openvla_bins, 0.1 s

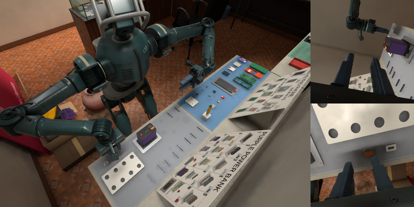R -185 215 728, 1 60 80, -75 53 -40, 33. L 131 -87 776, -75 53 -40, 0 60 80, 30. Base. Camera 778, 0 -61 -79

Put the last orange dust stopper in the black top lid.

126 134 134 128 127 128 69 128 128 128 128 128 128 69 128 128 128
